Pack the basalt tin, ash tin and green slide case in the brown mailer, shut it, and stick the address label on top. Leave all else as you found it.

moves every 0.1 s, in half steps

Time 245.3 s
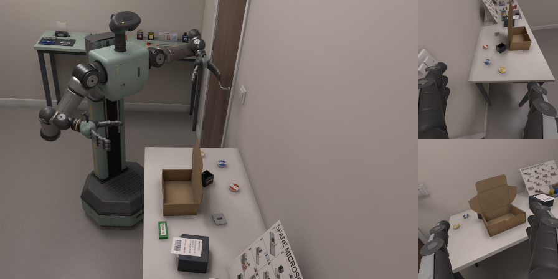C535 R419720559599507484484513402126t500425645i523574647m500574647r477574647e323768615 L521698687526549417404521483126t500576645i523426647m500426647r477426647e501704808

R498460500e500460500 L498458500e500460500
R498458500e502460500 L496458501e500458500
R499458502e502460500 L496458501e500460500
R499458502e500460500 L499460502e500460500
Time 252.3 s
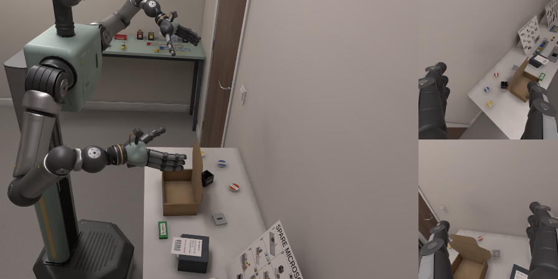C535 R490654459587507549548513413126t500425645i523574647m500574647r477574647e382701441 L490633622572549451435521427126t500576645i523426647m500426647r477426647e399638702

B531448538
B529452534
B525458530
B521465525
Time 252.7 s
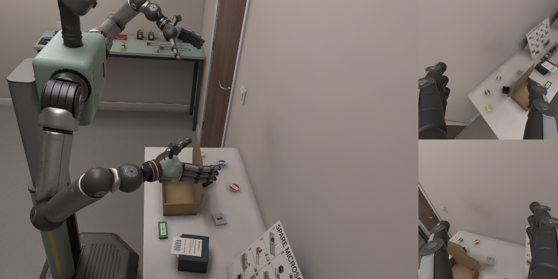C535 R516655449580507559558514420126t500425645i523574647m500574647r477574647e407701421 L496633611577549460445521419126t500576645i523426647m500426647r477426647e396639683

B516473519
B511482513
B505492507
hold
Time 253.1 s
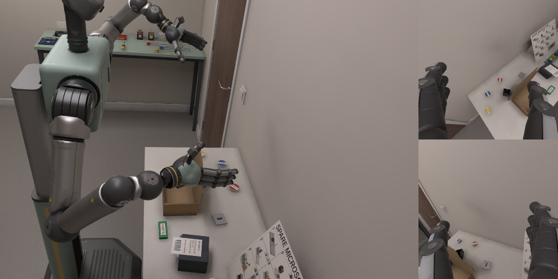C535 R525655447578507563562514422126t500425645i523574647m500574647r477574647e418701415 L499633607579549463448521417126t500576645i523426647m500426647r477426647e395639675

hold
hold
hold
hold
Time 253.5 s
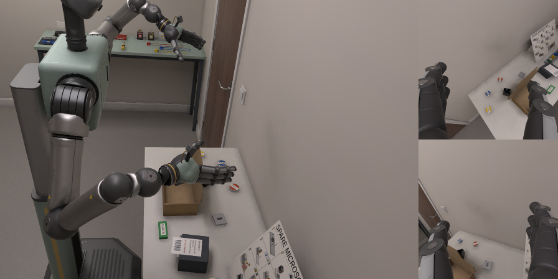C535 R524654448578507563562513422126t500425645i523574647m500574647r477574647e417701415 L497633609579549463448521417126t500576645i523426647m500426647r477426647e395638675

hold
hold
hold
hold
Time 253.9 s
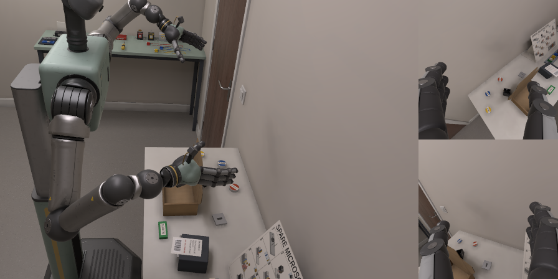C535 R525655447578507563562513422126t500425645i523574647m500574647r477574647e418701415 L498633608579549463448521417126t500576645i523426647m500426647r477426647e395638675

hold
hold
L500500500498498500500
L500502500495496503500
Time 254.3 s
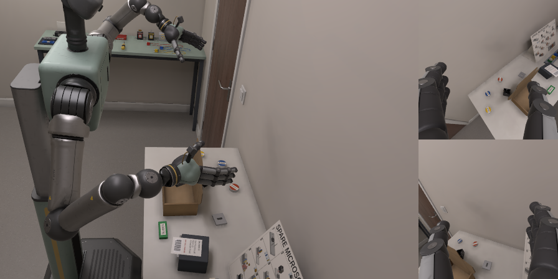C535 R525654448578507563562513422126t500425645i523574647m500574647r477574647e418701415 L498633609579549463449521417126t500576645i523426647m500426647r477426647e395638675

L500502500491496504500
L500502502487494505500
L501504506483490508500
L501506506479488509500
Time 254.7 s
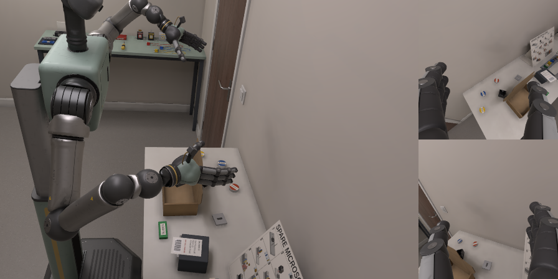C535 R525654448578507563562513422126t500425645i523574647m500574647r477574647e418701415 L499634609579549463452510413126t500576645i523426647m500426647r477426647e395639675

L503508505476486510500
L505508505474484512500
L506508507471482515500
L506510507467480516500
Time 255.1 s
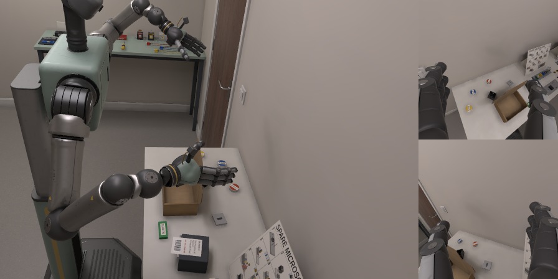C535 R525654448578507563562513422126t500425645i523574647m500574647r477574647e418701415 L501636611578549462463488408126t500576645i523426647m500426647r477426647e396642675

L508514508463478517500
L509516510461478519500
L509516510457476520500
L509518510456472523500
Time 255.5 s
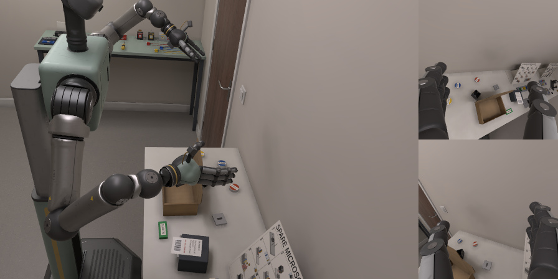C535 R525654448578507563562513422126t500425645i523574647m500574647r477574647e418701415 L503639613578549460482456412126t500576645i523426647m500426647r477426647e397646675

L511522512452472524500
L511524512451470526500
L511524512449468526500
L511526512445466529500
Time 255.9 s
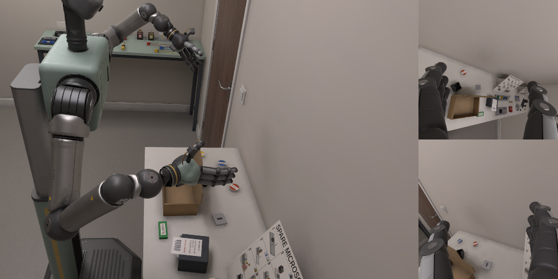C535 R525654448578507563562513422126t500425645i523574647m500574647r477574647e418701415 L506644615577549460508429430126t500576645i523426647m500426647r477426647e397651674

L509530512445466529500e497520497
L509532512442464532500
L511532512440462533500
L511536514440462533500
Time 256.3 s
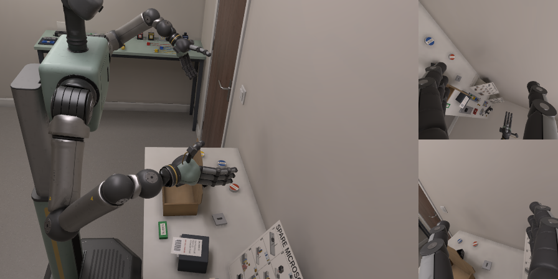C535 R525654448578507563562513422126t500425645i523574647m500574647r477574647e418701414 L509651618577549459540413471126t500576645i523426647m500426647r477426647e397656673

L509540514440460534500
L509542512439460537500e496522493
L509542512437458537500e496522493
L507546511435458538500e496526491
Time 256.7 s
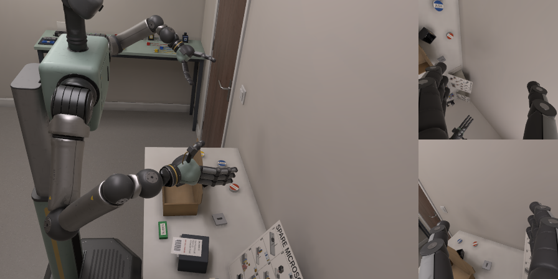C535 R525654448578507563562513422126t500425645i523574647m500574647r477574647e417701415 L512661621576550458564430533126t500576645i523426647m500426647r477426647e397662671

L506550509435456538500e498528490
L507548511437456539500e498526490
L504550509435456540500e497528488
L504552507435456540500e497526488
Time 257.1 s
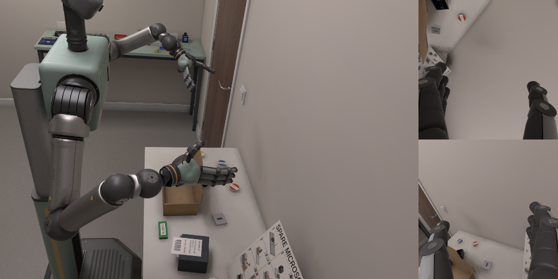C535 R525654448578507563562513422126t500425645i523574647m500574647r477574647e417701415 L514671623575551458561471573126t500576645i523426647m500426647r477426647e396669668

L501554506435454540500e497526488
L501556506438454541500e497526488
L499558504438454541500e497526486
L497556505438454541500e495524487
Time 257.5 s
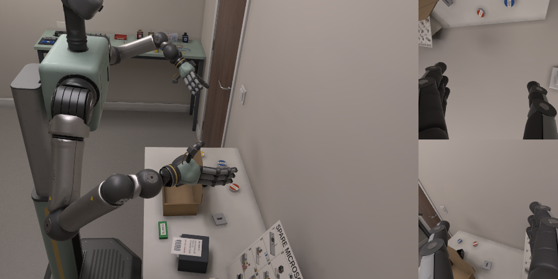C535 R525654448578507563562513422126t500425645i523574647m500574647r477574647e418701415 L515685625573554458527534590126t500576645i523426647m500426647r477426647e395675665

L497558503440454541500e495524487
L496558501442454540500e496526484
L494556499444456540500e496526484
L491556498446456539500e494524485
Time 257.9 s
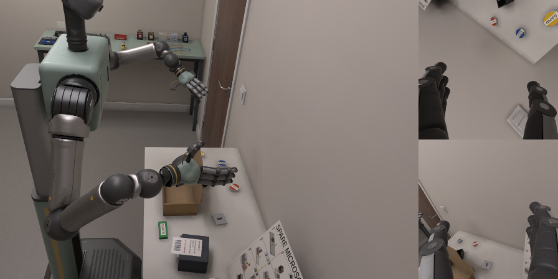C535 R525654448578507563562513422126t500425645i523574647m500574647r477574647e417701415 L514698625570556457483572567126t500576645i523426647m500426647r477426647e393680662

L491558496447456539500e492522485
L488556494447456539500e492522485
L488552494451458536500e494520485
L488552493453460536500e494520485
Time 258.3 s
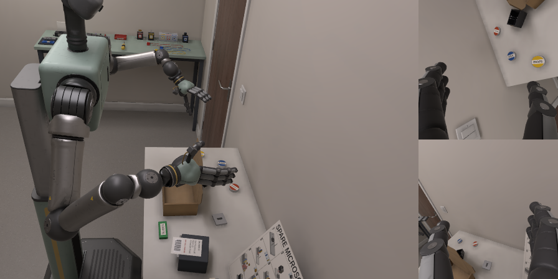C535 R525654448578507563562513422126t500425645i523574647m500574647r477574647e417701415 L512711624568559457445580524126t500576645i523426647m500426647r477426647e392685659

L486552493455460535500e494518485
L486550493459462534500e492518485
L486546491460462532500e495518487
L486544491462464531500e495516487
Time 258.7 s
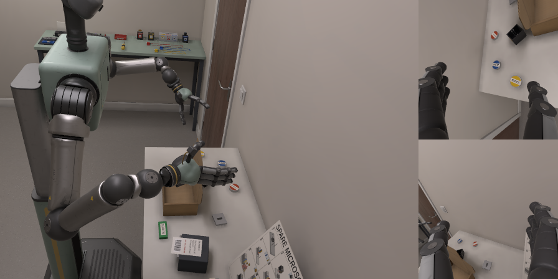C535 R525655448578507563562513422126t500425645i523574647m500574647r477574647e417701415 L510722623565562456426564480126t500576645i523426647m500426647r477426647e390689656

L486542491464466529500e495514487
L486540491468468528500e495514487
L486536491471470525500e495514489
L486532491472472523500e495512489
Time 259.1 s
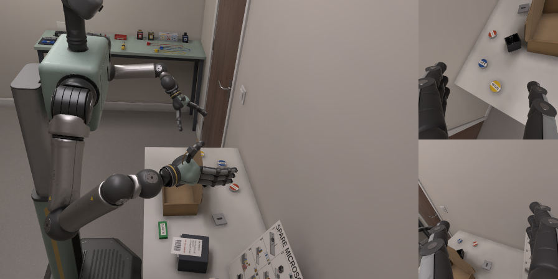C535 R525655448578507563562513422126t500425645i523574647m500574647r477574647e418701415 L507731621562564456423538448126t500576645i523426647m500426647r477426647e389692653

L486530491474474522500e496510491
L488528491478478520500e498508490
L488526493479480517500e498508492
L490522494483482516500
